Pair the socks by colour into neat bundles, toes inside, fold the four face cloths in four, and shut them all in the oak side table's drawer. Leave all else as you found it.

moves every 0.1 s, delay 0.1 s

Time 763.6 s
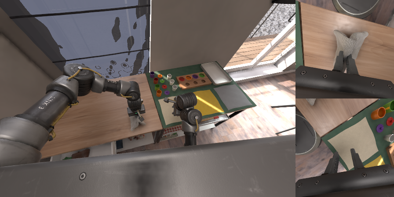C557 R542663331494597524510477597034e547643248 L479679327500600501403501475010e428574323 E494557

L491473496500494501500
L490482495499492501500
L489491494499489500500
L488497493500486500500
L485498492500485500500
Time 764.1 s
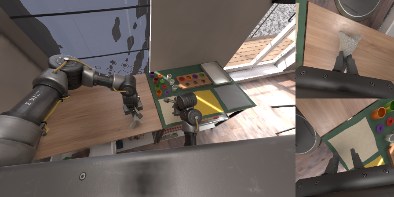C557 R542663331494597524510477597034e547643248 L474669325500600500408500461010e421570324 E494557

L483498490500485500500
L481498490500485500500
L480498489500485500500e480499496
L479498488500485500500e479497496
L478498488500485500500e478500494
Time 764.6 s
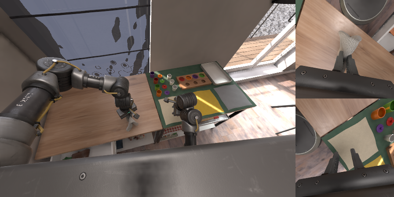C557 R542663331494597524510477597034e547643248 L465668320500600500421500438010e410570322 E494557

L477499487499485500500e476501493
L476499486499484500500
L476499486500485500500
L477499486500485501500
L476499486500485501500
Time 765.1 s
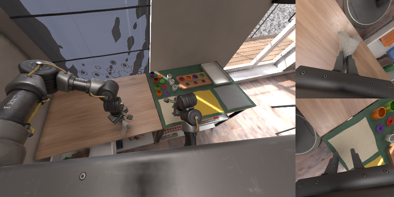C557 R542663331494597524510477597034e547643248 L453667313500600500440500420010e398571318 E494557

L477500486499485500500
L477500486500485500500
L478500486500485500500
L479500486500485500500
L481500486499485500500
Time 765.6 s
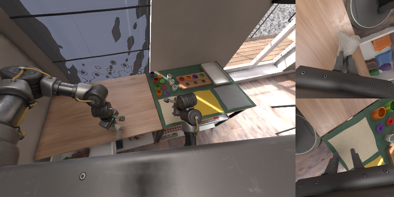C557 R542663331494597524510477597034e547643248 L441667306500600500464500407010e386572312 E494557

L482500487500485500500
L483499488500485500500
L483500487500485500500
L483500486500485500500
L483500486500485500500
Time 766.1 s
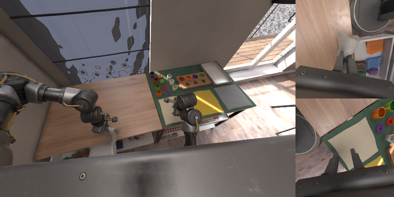C557 R542663331494597524510477597034e547643248 L432667300500600500489500401010e376572305 E494557

L484500486500484500500e485498488
L484500486500484501500
L485500486499485501500
L485499486499485500500
L485500486500485500500
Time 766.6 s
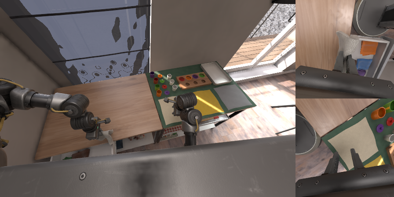C557 R542663331494597524510477597034e547643248 L424667293499600500516500401010e368572298 E494557

L485500485500485500500
L485500485500485500500
L485500486500485500500
L485500485500485500500
L486500486500485500500
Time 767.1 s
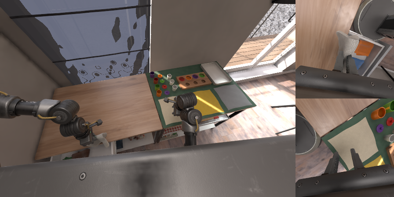C557 R542663331494597524510477597034e547643248 L416667285500600500541500409010e360572289 E494557

L486500486500485500500
L486500487500485500500
L486500487500485500500
L486499487500485500500
L486499487500485500500
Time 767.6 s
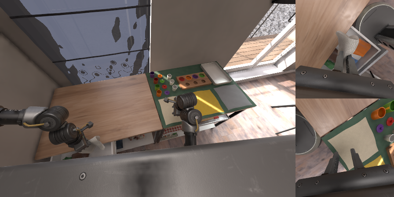C557 R542663331494597524510477597034e547643248 L409667278500600500563500423009e352571278 E494557

L486500488500485500500
L486500488500485500500
L486500489500485500500
L486501489500484500500e489493478
L486501489500484500500
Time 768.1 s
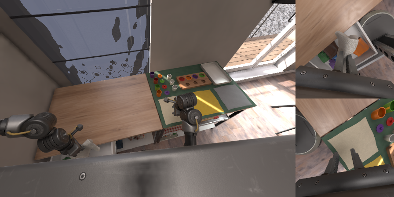C557 R542663331494597524510477597034e547643248 L402667272500600500581500442009e346568266 E494557

L487501489500485500500
L487502489500485500500
L487503489500485500500
L487503489500485500500
L487503489500485500500
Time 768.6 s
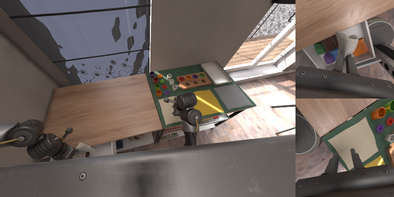C557 R542663331494597524510477597034e547643248 L395668267500600500594500465009e342566255 E494557

L487503490500485500500
L487504490500484500500
L487504490500484500500
L487504491500485500500
L487505491500485500500
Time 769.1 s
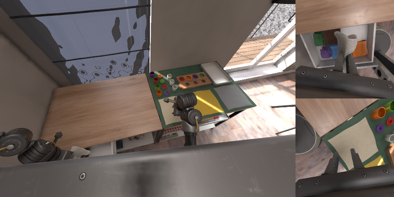C557 R542663331494597524510477597034e547643248 L388670262500600499600500492009e339563244 E494557

L488505491500485500500
L488504491501485500500
L489504492500487500500
L491503493500489500500
L494502495500492500500
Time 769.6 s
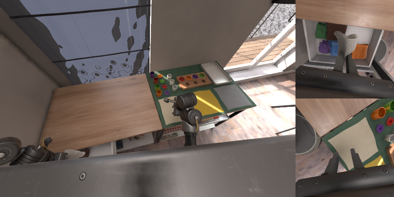C557 R542663331494597524510477597034e547643248 L382673258500600500599500516009e338561237 E494557

L496502497500494500500
L498501499500496500500
hold
hold
hold
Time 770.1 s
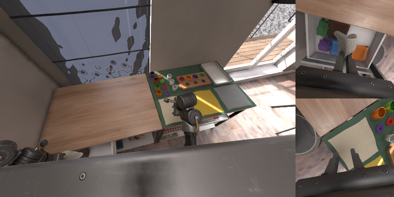C557 R542663331494597524510477597034e547643248 L380673256500600500597500523009e338560235 E494557

hold
hold
hold
hold
hold
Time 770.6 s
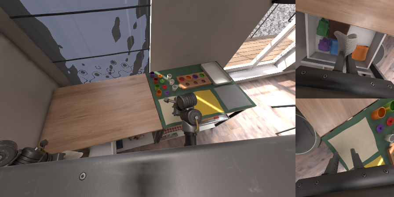C557 R542663331494597524510477597034e547643248 L380673257500600500597500523009e338560235 E494557

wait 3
L500503499
L499507499
L498512499
L497515500
L498520500
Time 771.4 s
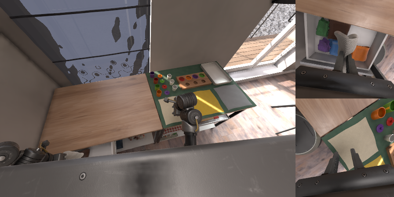C557 R542663331494597524510477597034e547643248 L380678256500600500597500523009e338562237 E494557

L498523501
L498525500
L498525500
L499525501
L499525502
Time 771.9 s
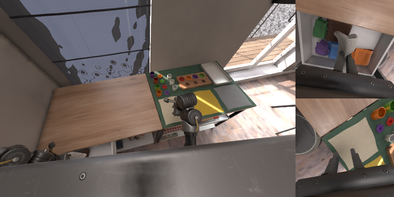C557 R542663331494597524510477597034e547643248 L379690257500600500597500523009e340570244 E494557

L499526502
L499526502
L500525503
L500524504
L502523504500500501500
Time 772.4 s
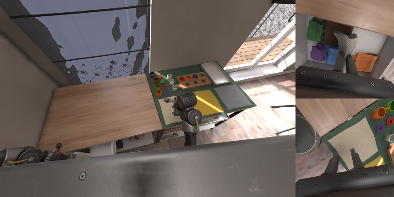C557 R542663331494597524510477597034e547643248 L378704258500600500597500523009e344580250 E494557

L504520506500500502500
L510518509500500503500
L516516511499499503500
L519514510499499504500e516520522
L519513510499500505500
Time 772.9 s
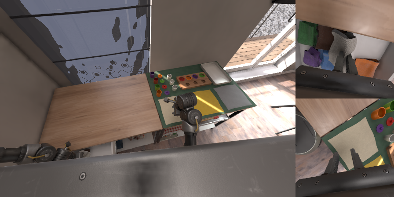C557 R542663331494597524510477597034e547643248 L384713262496600499597504523009e351590258 E494557

L519511509499500505500
L519510508499499505500
L518508507499499504500
L516506506499500504500
L513503504499500503500
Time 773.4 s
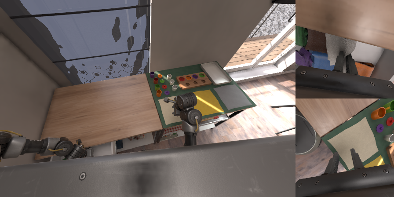C557 R542663331494597524510477597034e547643248 L393718266488599497597512523009e359599266 E494557

L509502502499500503500
L505501501
hold
hold
hold
L502501501
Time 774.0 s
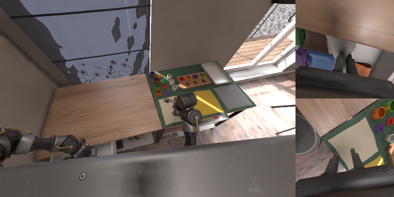C557 R542663331494597524510477597034e547643248 L396719267486599497596514522009e362601268 E494557

L505502501500500501500
L508503502500500503500
L511505503499500504500e515510512
L514507505499500504500e519513515
L516508506499500505500
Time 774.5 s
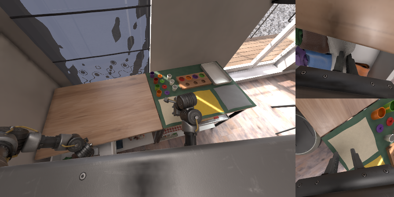C557 R542663331494597524510477597034e547643248 L400721268482598496596518522009e367605272 E494557

L517508505499500505500
L518509504499500505500
L517510504499500506500
L517510505499500506500
L517510504499500505500
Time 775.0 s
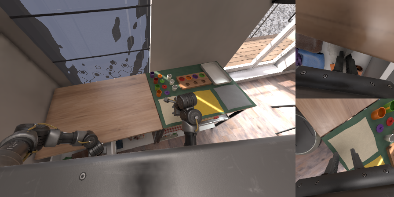C557 R542662331494597524510477597034e547643248 L409726271474596495594527522009e380614277 E494557

L516510503499500505500e524518499
L514510503499499505500e522516497
L511509502499500504500
L509506503499500503500
L506504502
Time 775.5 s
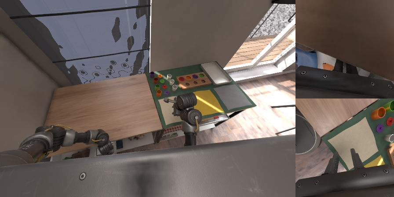C557 R542663331494597524510477597034e547643248 L416730272467594493592533521009e391622277 E494557

L503502501
hold
hold
hold
L500500500501500498508
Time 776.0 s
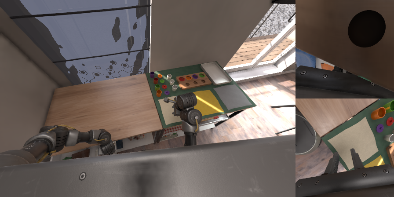C557 R542663331494597524510477597034e547643248 L417731272467594492592534521009e392622277 E494557

L501500500501500495510
L501500500501500494506
L500499500501500493509
L501499499502500493500
L500499499502500494511
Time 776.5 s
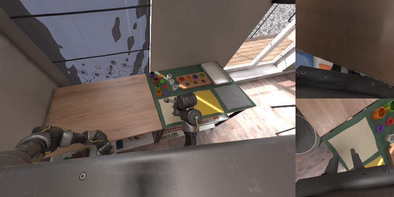C557 R542663331494597524510477597034e547643248 L417731272477597495595524522018e385619275 E494557

L501498499502500493500
L500495500501500493503
L500493499501500493500
L500492499502500494500
L500490499501500496500
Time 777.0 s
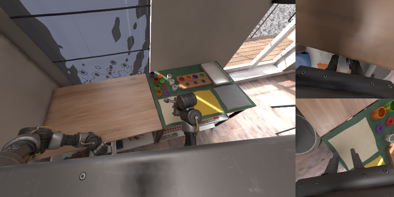C557 R542663331494597524510477597034e547643248 L417728272488599497597512522030e377615273 E494557

L501488499501500497500e490491501
L500482497501500497500
L499475495501500497500
L497469492500500496500
L496467490501500496500
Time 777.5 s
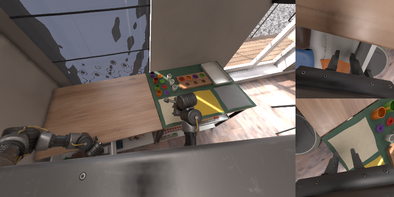C557 R542663331494597524510477597034e547643248 L417717270494600499597506522030e369608271 E494557

L494468488501500497500e477478491
L492469485
L488470484500500499500
L483471481500500499503
L479473479500500498500
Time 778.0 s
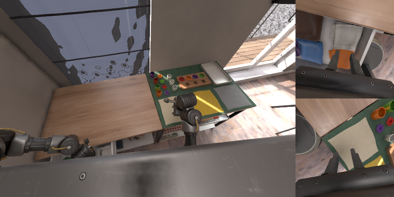C557 R542663331494597524510477597034e547643248 L411702262497600500597503522030e357597264 E494557

L478475478
L478478479500500499500
L480483482
L485488486
L489492490
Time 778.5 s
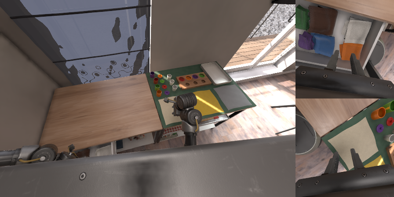C557 R542663331494597524510477597034e547643248 L401692253499600500597501522033e346585251 E494557

L494496495
L498499498500500499500
hold
hold
hold
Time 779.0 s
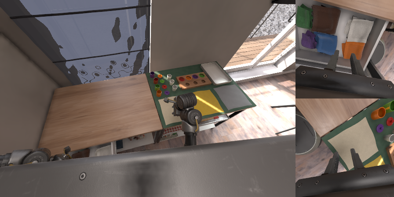C557 R542663331494597524510477597034e547643248 L400691251500600500597500522033e345583248 E494557

L500499494501500501500
L500498486503500501495
L499496475505500501500
L498496468506500501490
L498496463507500501500
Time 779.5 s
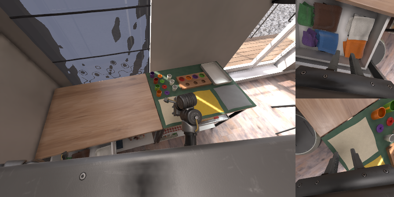C557 R542663331494597524510477597034e547643248 L399689243499600505597500523023e343582238 E494557

L498496462507500501500
L497497460508500502495
L496498459509500503500
L496500457509500503495
L497503456509500503500
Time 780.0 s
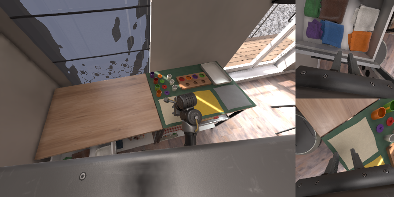C557 R542663331494597524510477597034e547643248 L398688222496598518597500523013e347588221 E494557

L499509457510500502497e519523460
L500516458510500502500e522520455
L500524459509500502500e524516453
L500531461508500502500e528516454
L500534464507500502491e530517459
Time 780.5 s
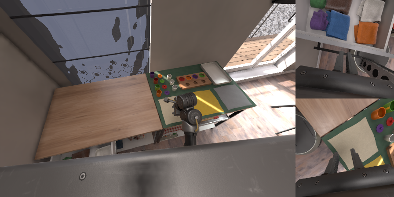C557 R542663331494597524510477597034e547643248 L397698201493594533597499523009e358598199 E494557

L500533469506500502500
L501528476505500502500
L501521483504500502500
L500513489
L500506496
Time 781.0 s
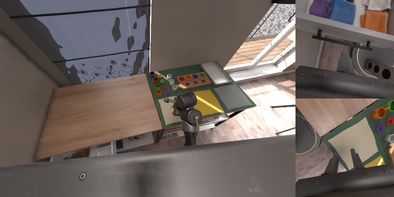C557 R542663331494597524510477597034e547643248 L397710190490590542597500522000e370606188 E494557

hold
hold
hold
L500502500
L499506500501500500500
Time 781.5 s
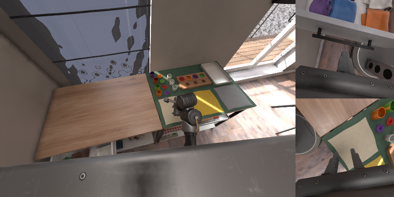C557 R542663331494597524510477597034e547643248 L397711190490591541597500523000e370606188 E494557

L499510501
L499513501501500500500
L500516502501500500500
L500518502502499500500
L499519503
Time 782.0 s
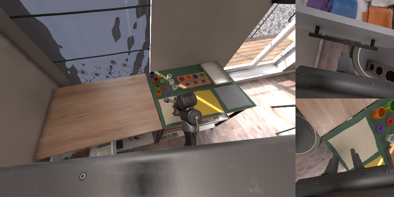C557 R542663331494597524510477597034e547643248 L397718190490589544597500523000e375610187 E494557

L499518503501500501500
L499518505501500501500
L499518505502500500500
L499519506
L498518508
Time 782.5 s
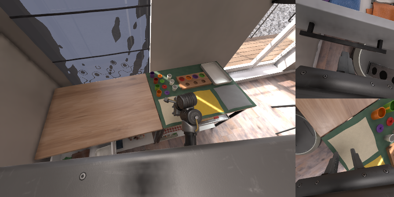C557 R542663331494597524510477597034e547643248 L396728193490588546597499523000e382616186 E494557

L497514511
L496508514e498506511
L497503516
L496501519
L495500519
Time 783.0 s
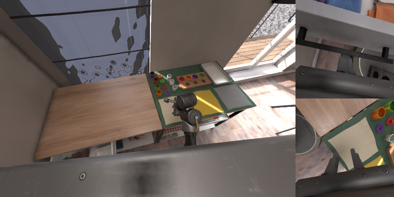C557 R542663331494597524510477597034e547643248 L395732199490589545597500523000e382618191 E494557

L494500525
L494500525
L494500525
L494500524
L494500523
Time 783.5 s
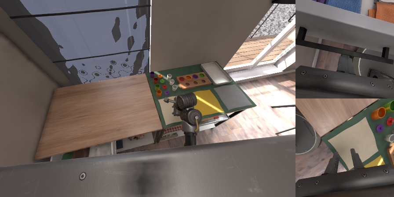C557 R542663331494597524510477597034e547643248 L393732209490589545597500523000e376617197 E494557

L494499523
L494499524e491499515
L494499525
L494499525
L494499524
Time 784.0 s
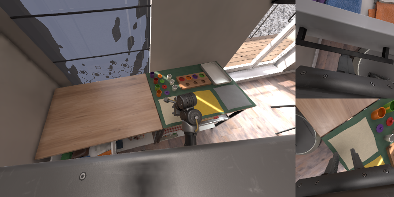C557 R542663331494597524510477597034e547643248 L390732219490589545597500523000e372616203 E494557

L494499523
L494499524
L494499524
L494499524
L494499524
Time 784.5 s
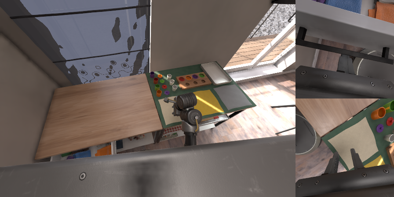C557 R542663331494597524510477597034e547643248 L388732229490589545597500523000e369615208 E494557

L494499523
L494499524
L494499524
L494499524e495499514
L494499524
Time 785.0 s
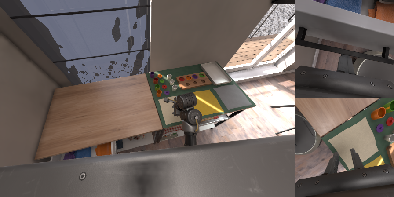C557 R542663331494597524510477597034e547643248 L386732239490589545597500523000e366614213 E494557

L494499524
L494499525
L494499524
L494499524
L495499523
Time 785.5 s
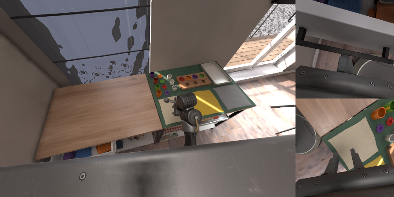C557 R542663331494597524510477597034e547643248 L384733249490589545597500523000e364614218 E494557

L494499524
L494499524
L494499525
L494499524
L494498524
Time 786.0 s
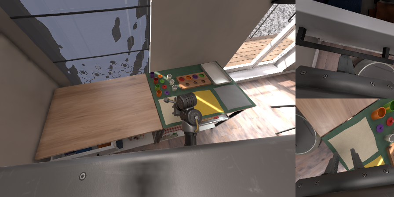C557 R542663331494597524510477597034e547643248 L381733258490589545597500523000e363613222 E494557

L495498523
L495498521e497499512
L496498519
L496498515
L497498512
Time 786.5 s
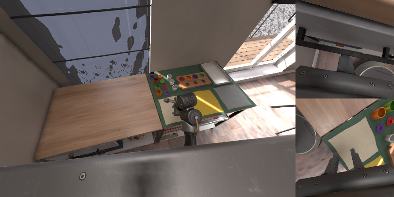C557 R542663331494597524510477597034e547643248 L379732267490589545597500523000e362613227 E494557

hold
hold
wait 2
L499498505
L498498507
L498498509
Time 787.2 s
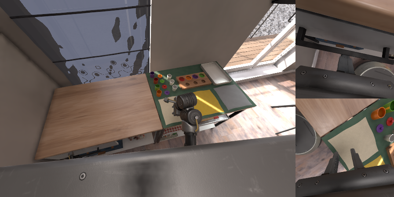C557 R542663331494597524510477597034e547643248 L379732268490589545597500523000e362613227 E494557

L498498509
L499498507
L499499503
L499500502
hold
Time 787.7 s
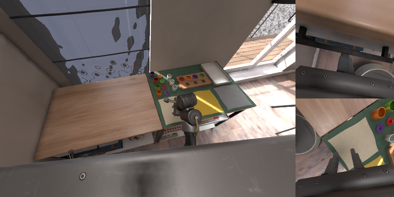C557 R542663331494597524510477597034e547643248 L378732271490588546597500523000e362612228 E494557

hold
hold
L500500501
L500500502
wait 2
L500500503
L499500504
L499500505
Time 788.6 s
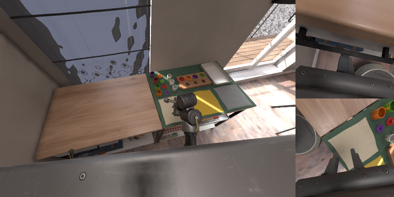C557 R542663331494597524510477597034e547643248 L378732272490588545597500523000e362613229 E494557

hold
hold
L499499506
L499499507
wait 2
L498499509
L498499510
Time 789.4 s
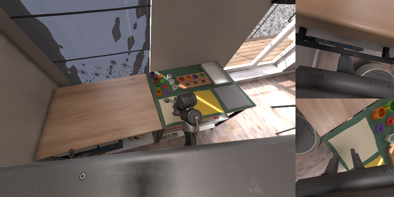C557 R542663331494597524510477597034e547643248 L378732272490589545597500523000e362612229 E494557

hold
hold
R500501501500500500505 L499499506
R500501501500500500510 L500499500502500501510
L502498492502500501508
R500500500500500500510 L505496482501500500515
